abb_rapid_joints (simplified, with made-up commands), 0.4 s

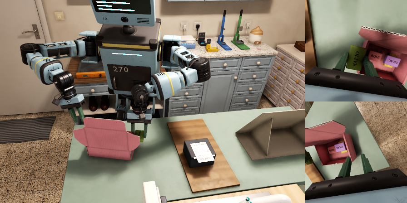R joints 118 49 -103 110 92 -62 66, 495 -174 147, 21 29 -93, -5 -95 -30, 30. L joints 117 30 -107 98 84 -73 74, 534 133 117, 24 1 -97, 7 -100 0, 45. Torso joints 477. Base. Camera 1316 277 870, -81 -9 -57, -12 99 2
T_ROB_R: MoveAbsJ [117.7,48.9,-103.2,110.2,92.2,-62.2,65.8], v10, fine, tool0;
T_ROB_R: g_MoveTo 30.1;
T_ROB_L: MoveAbsJ [117.1,30.0,-106.8,98.3,83.7,-72.8,73.6], v10, fine, tool0;
T_ROB_L: g_MoveTo 45.3;
Set_torso [477.0];
Set_base [0.0,0.0,0.0];

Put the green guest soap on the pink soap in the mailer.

T_ROB_R: MoveAbsJ [118.0,48.9,-103.0,110.4,92.2,-62.4,65.9], v10, fine, tool0;
T_ROB_L: MoveAbsJ [113.3,16.8,-106.6,89.5,82.7,-71.2,74.8], v300, fine, tool0;
T_ROB_L: g_MoveTo 41.6;
Set_torso [476.0];
Set_base [0.0,0.1,0.0];
